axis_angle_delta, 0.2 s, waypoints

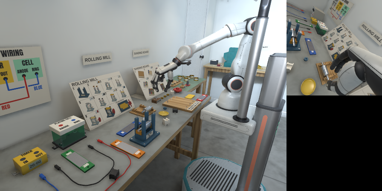R 410 334 177, 7 8 -99, 63 77 11, 39, tips 21 36 177, 34 96 178, 9 97 178, -14 57 94, -31 55 85. Base. Camera -262 1239 527, 64 -69 -33, -73 -68 0

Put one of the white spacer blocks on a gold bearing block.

position: 1.1 -2.5 -0.5; rotation: -0.14 0.00 0.99 4.0; gripper: 3.9; thumb: 0.0 0.0 0.0; index: 0.0 0.0 0.0; middle: 0.0 0.0 0.0; ring: 0.0 0.0 0.0; little: 0.0 0.0 0.0
base: 0.0 0.0 0.0
